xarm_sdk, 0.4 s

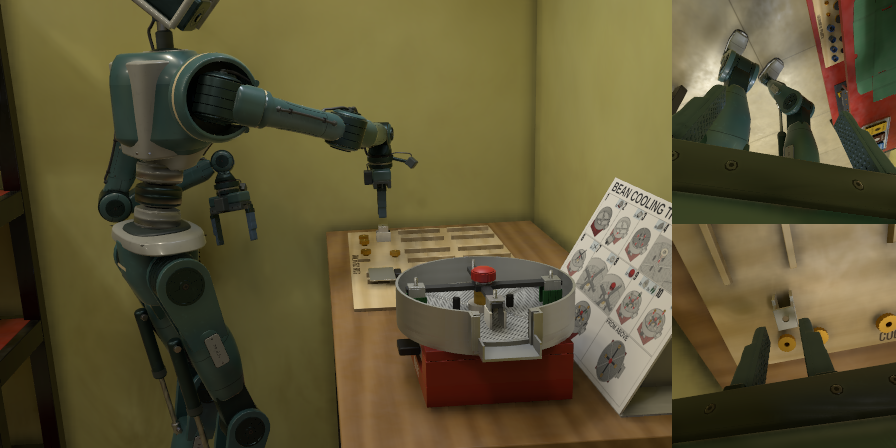R 570 -40 88, 0 0 -100, -52 -85 0, 31. L 227 156 37, 0 -24 -97, 44 -87 22, 110. Base. Camera -549 -1676 549, 50 83 -24, 85 -52 -5
right.set_servo_cartesian([569.8, -39.7, 88.4, 179.9, 0.0, -31.3])
right.set_gripper_position(236)
left.set_servo_cartesian([227.1, 155.9, 36.7, 167.5, 5.9, 25.4])
left.set_gripper_position(850)
base.move(0.0, 0.0, 0.0)

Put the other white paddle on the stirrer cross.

right.set_servo_cartesian([570.0, -41.6, 49.9, 179.9, 0.0, -30.8])
